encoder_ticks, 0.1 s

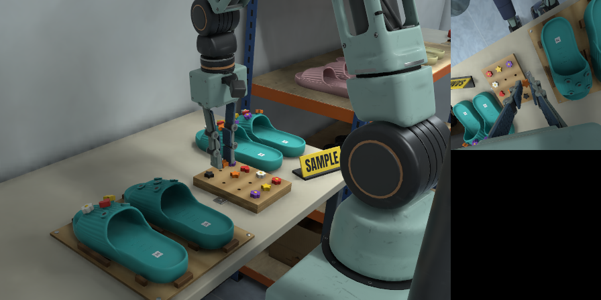R joints 7 18 -9 117 -3 46 -5, 416 -131 103, -5 -8 -100, 16 98 -9, 20. Torso joints 308. Base. Camera -152 570 535, 57 -71 -42, -77 -64 5
2129,2258,1942,3382,2014,2573,1994,20,308,0,0,2048

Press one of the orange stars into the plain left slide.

2041,2251,1957,3360,1978,2628,2100,0,308,0,0,2048
